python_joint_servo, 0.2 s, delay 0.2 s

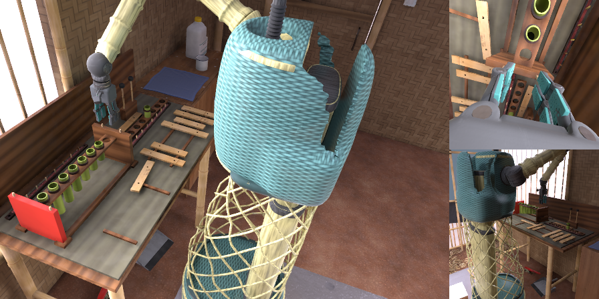R joints 121 14 42 111 112 47 -13, 648 10 246, 0 -1 -100, 100 -4 0, 47. Torso joints 828. Base. Camera -59 1007 1084, 16 -75 -64, -95 -28 10
arm.servo_j([2.114, 0.237, 0.736, 1.933, 1.958, 0.814, -0.220])
arm.gripper.move(0.047)
torso.move(0.828)
base.move(0.000, 0.000, 0.000)

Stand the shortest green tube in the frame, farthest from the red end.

arm.servo_j([2.127, 0.391, 0.614, 1.999, 1.871, 0.771, -0.307])
